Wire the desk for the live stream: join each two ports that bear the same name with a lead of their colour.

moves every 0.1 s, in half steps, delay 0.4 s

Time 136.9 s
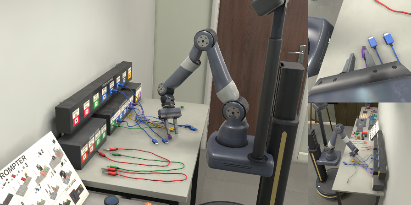C520 R528688643515582445404499472031e564570655

hold
hold
hold
hold
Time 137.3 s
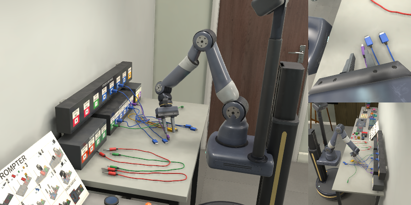C520 R525687644515582445404499472031e563571656

R496500497500504500489
R492504493500510500500
R490510490500510500500
R492516489498508501500
R496520489498506501500
R500520491
R502516495
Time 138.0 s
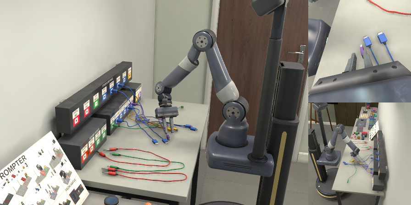C520 R524687643513582445403499476020e562571656

R501510497
R502504499
hold
R502500499500500500480
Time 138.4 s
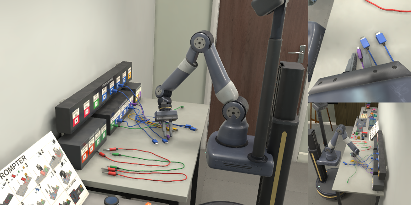C520 R523692641511582443402499480020e559573656

hold
hold
hold
hold
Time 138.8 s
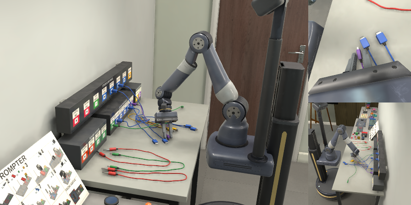C520 R523693640510582443402499480020e558573656

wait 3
R502490504
R503474505
R502452512500502500500
R503434521502504499500
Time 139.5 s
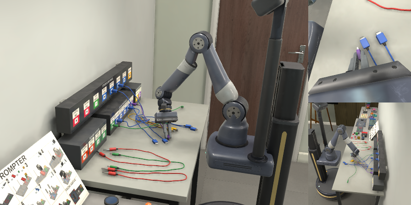C520 R523693640510582443402499480009e558573656

R506424536500514496500
R509422545500528491500
R508428557499542487500
R509434566498556483500
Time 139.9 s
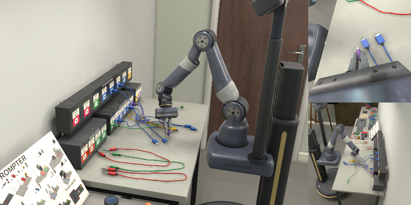C520 R523685642510582444402499481009e563571655

R510446572496568480500
R508456578493574479500
R508466585491578480500
R507478587488576482500
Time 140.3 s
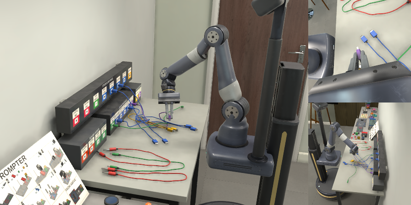C520 R525669653502581442400507506009e576565654

R504486591484578484500
R500496591482576485500
R495506591482576487500
R491514592479576491500
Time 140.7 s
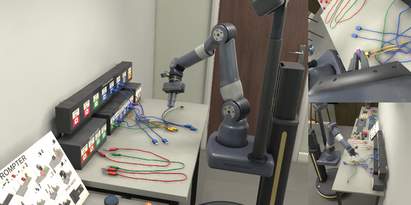C520 R526661669484580442417521551009e584563656

R487522589477576495500
R485528588477578496500
R481532586478578501500
R478536585478578505500
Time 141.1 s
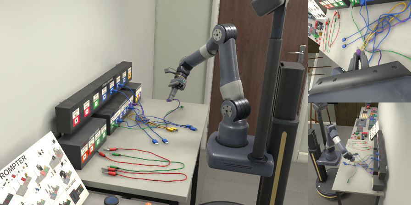C520 R526660692457574449468540586009e587564664

R475538584480578509500
R474540582482576512500
R474544585484572513500
R474546582486564512500
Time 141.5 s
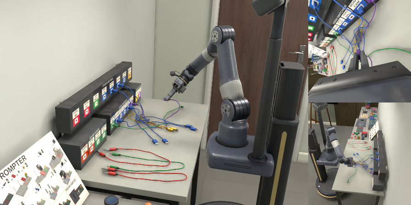C520 R521666711433567469519556580009e587568673

R478552572491550509500
R482554562496534509500
R487550546498520505500
R492544532
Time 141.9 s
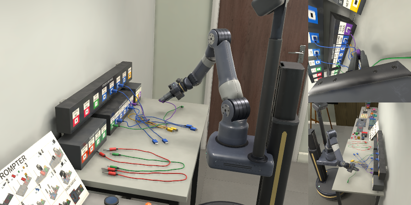C520 R516675730419558501550570551009e584573682

R497530515
R499518507
R500510500
hold
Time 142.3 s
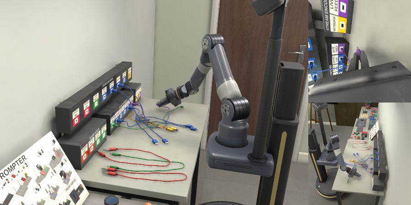C520 R512686742418554517557574536009e579581692

hold
hold
hold
hold
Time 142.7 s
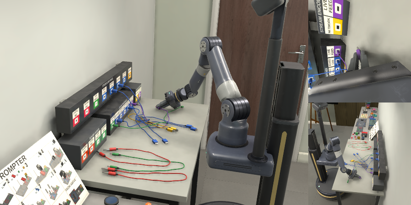C520 R512690744418554518557574536009e577585696

hold
hold
R502498499500500500521
hold
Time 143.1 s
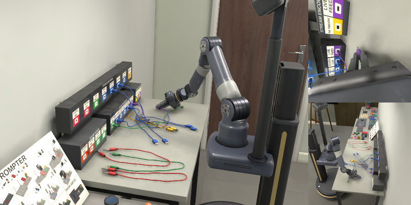C520 R512690744418554518557574536009e577585696

hold
hold
R505512502
hold
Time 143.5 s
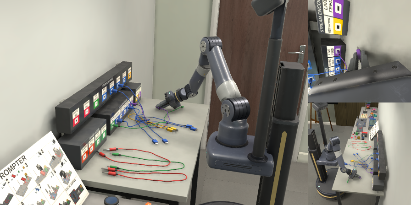C520 R512690744418554517556574536015e577585696

hold
R506506503
R508500502500502496500
R510496501
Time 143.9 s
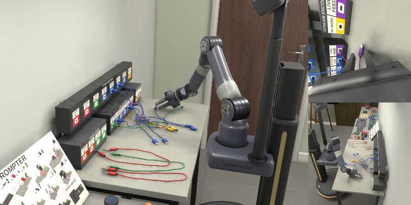C520 R511688744417553517555575537029e577584695

R513494499
R511492496507502487500
R509492495515502473500
R504494495524502460500
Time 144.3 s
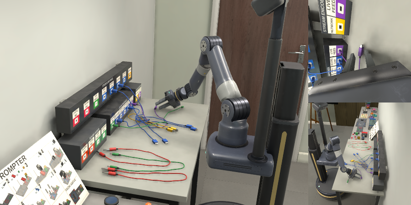C520 R512688744417553518556575536030e577584695

R504496495528502451500
R503496496523502455500
R502496499518502467500
R500498500516500475500
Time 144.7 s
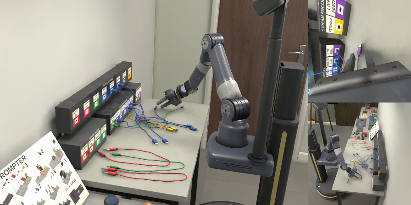C520 R514687743425562523566564541030e578580690

R499500498512500480500
R501500497507500485500
R501500497507500487500
R502500499508500489500
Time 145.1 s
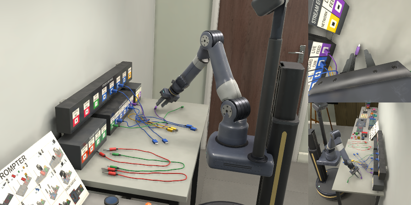C520 R514686743446576536581534548030e575575680

R500500500506498490500
R500500500504498491500
R499500498504500491500
R501500497506500490500
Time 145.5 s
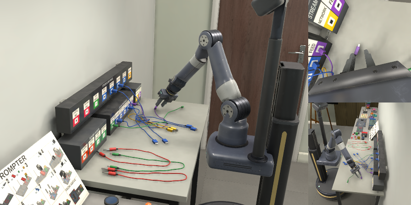C520 R514686742455579541584521550030e573574677

R502498499508500489500
R500498500505500488500
R500500500505498488500
R500500500506498490500
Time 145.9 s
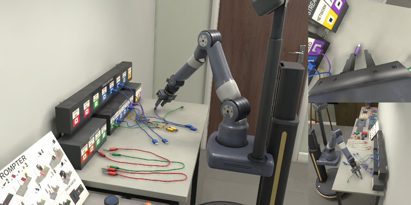C520 R513686742461581544585513552030e571574676

R502500499505500493500
hold
R502500499502500499500
hold
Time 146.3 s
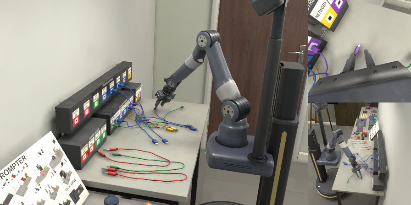C520 R513687742467582547585504553030e570574674

hold
hold
hold
hold
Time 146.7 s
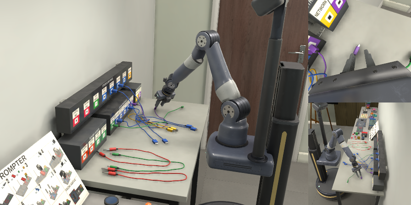C520 R513687742469581549585501553030e569574674

R498498501501502497497
R494498501500508496500
R489498501500524488500
R487498505501538481500
R486496508502548474500
R488496507498552471500
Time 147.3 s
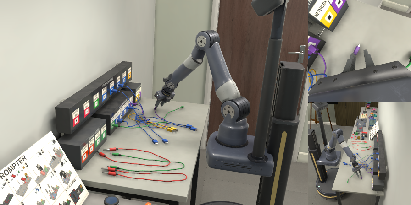C520 R513687742471582550586499551027e569574674

R489498504496552472500
R488498502495550475500
R489498501494538481500
R494498501494528485500
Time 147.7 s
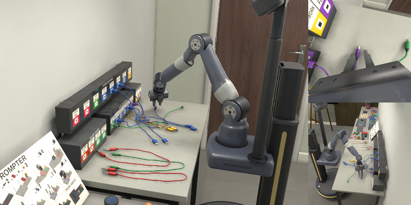C520 R510686743499584555596485524027e560578673

R496498500495516491500
R496498500498508496500
hold
hold
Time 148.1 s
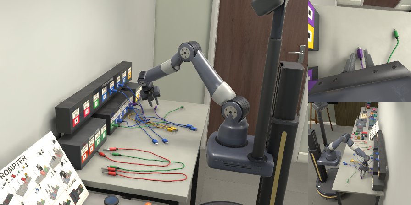C520 R507686744530584546595470494027e548589676

R502498499500500500500
hold
hold
R507506505
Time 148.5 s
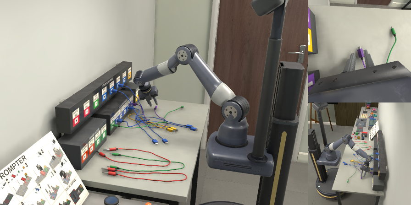C520 R506686744535583543594467488027e545593678

R511516508500502500500
R512520505
R510516501500500500496
R509512500
R508510498
R506506499
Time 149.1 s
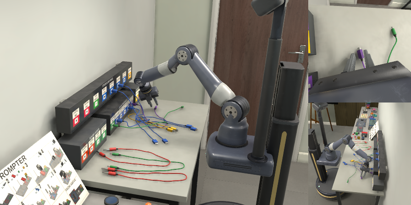C520 R507688745535583543593466488027e545594678

R506502499
hold
hold
hold
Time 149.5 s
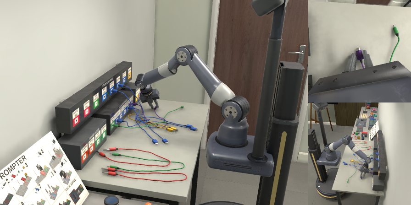C520 R509691745536583543593466488023e545595679

R502500499500500500497
hold
R502500499500500500497
hold
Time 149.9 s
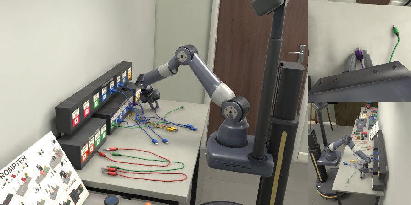C520 R509691745535583543593466488023e545594679

hold
R502500499500500500496
R502500499500500500509
hold
hold
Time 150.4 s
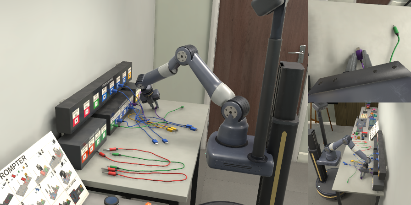C520 R509691745536583543593466488019e545594679

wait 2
R502500499501500515500
R504500498504500528500
R503500501505500534500
R500500500506500536500
R502500499506500536500
R502500499504500532500
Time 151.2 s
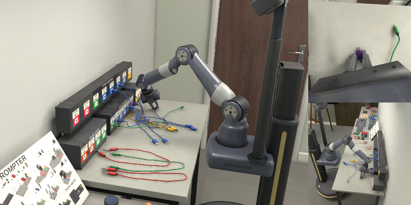C520 R509692745532584543595470488020e546593679

R502502499503500521500
R500504500
R500506500500500496500
R502508499499500489500
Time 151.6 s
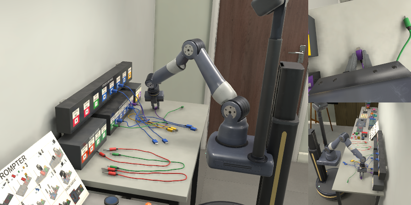C520 R509692745510588547599496487020e554585677

R500504500499500494497
hold
hold
hold
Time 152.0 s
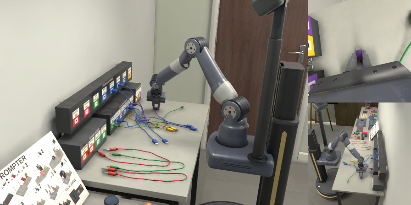C520 R509693745503588547599504487019e555584677

hold
R500502500500500500491
R500500500500500500491
R500500500500500500492
hold
